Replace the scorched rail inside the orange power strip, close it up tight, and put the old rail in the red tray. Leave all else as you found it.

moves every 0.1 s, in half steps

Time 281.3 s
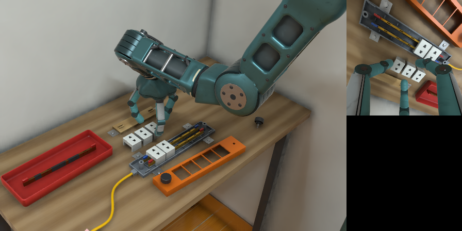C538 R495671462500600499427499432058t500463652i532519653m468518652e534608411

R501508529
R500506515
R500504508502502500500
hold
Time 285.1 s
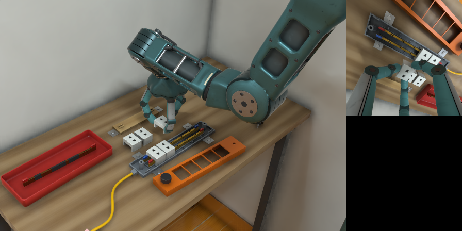C538 R503670459498600499427498432034t500482650i524514652m474515652e540610407

R541502459i481490492m519490492
R528508472499500502500i481490492m519490492
R518510481i481491492m519491492
R510508489498500500500i481491492m519491492
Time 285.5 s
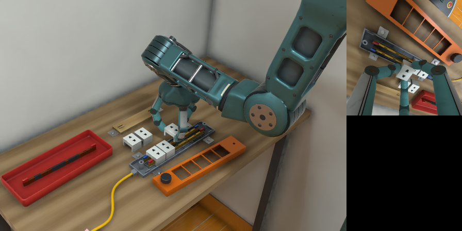C538 R508671453497600498427496432034t500482650i524514652m474515652e548613401

R507506494i481491492m519491492
R503504497i481491492m519491492
Ri481491492m519491492
Ri481491492m519491492
Ri481491492m519491492
Ri481491492m519491492
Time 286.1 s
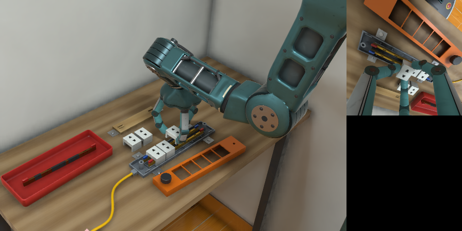C538 R509672453497600497427496432034t500482650i524514652m474515652e549613400

R500504500i481491491m519491492
R501514498500502500500i481491491m519491492
R501522498i481491491m519491492
R501528498i481491492m519491492
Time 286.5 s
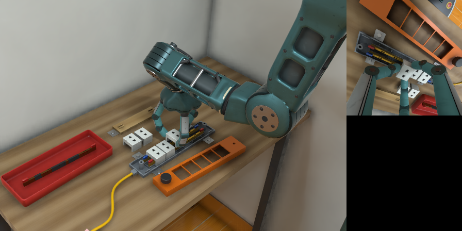C538 R509675452497600497426496433034t500482650i524514652m474515652e549613400

R500528500i481491492m519491492
R500522500i481491492m519491492
R498514500i481491492m519491492
R500506500i480492492m519491492
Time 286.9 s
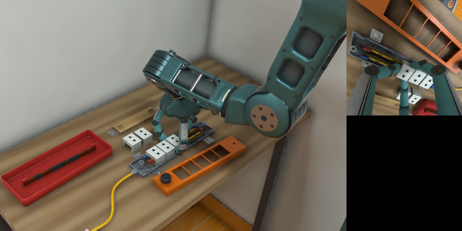C538 R509679452497600497426496433034t500482650i524514652m474515652e548613401

Ri480492491m520491492
Ri480492491m520492492
Ri480492491m520492492
Rt500502500i490496497m510496497
Rt500500501i500500501m501500500
Rt500499500i501500500m499500500
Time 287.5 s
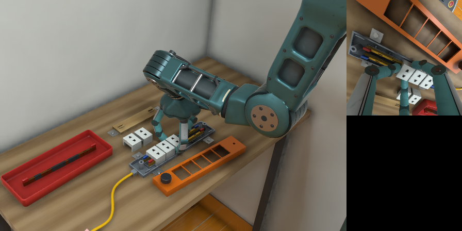C538 R509679452497600497426496433035t500482650i525514653m474515653e548613401

Rt500498500i501501500m499501500
Rt500497499i501501499m499501499
Rt500497500i502501500m498501500
Rt500487501i507504499m493504499
